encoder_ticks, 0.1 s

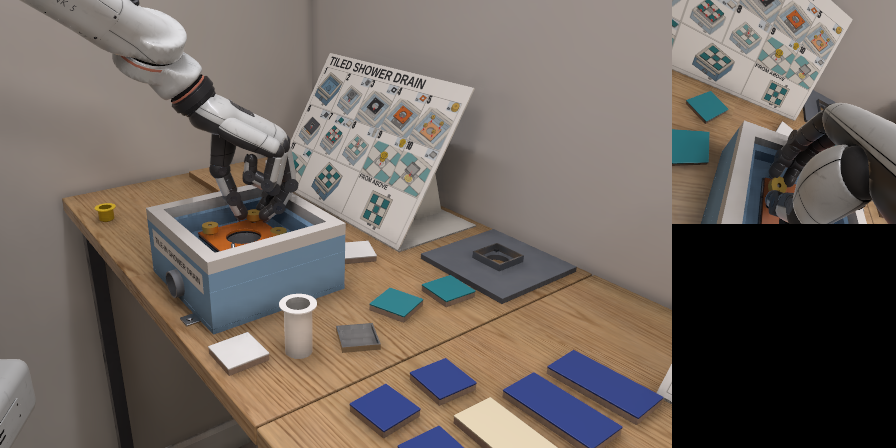R joints 36 2 120 -53 41 60, 452 -369 100, -1 0 -100, 24 -97 0, 14, tips 21 46 176, 33 82 178, 9 82 178, -15 61 80, -31 59 72. Torso joints 458. Base. Camera -486 -464 492, 91 -4 -41, -3 -100 1
2455,2073,3418,1444,2518,2730,14,21,46,176,33,82,178,9,82,178,-15,61,80,-31,59,72,458,0,0,2048

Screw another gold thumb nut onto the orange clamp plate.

2406,2130,3349,1358,2725,2900,0,22,56,174,33,78,176,9,77,175,-15,61,79,-31,59,72,458,0,0,2048
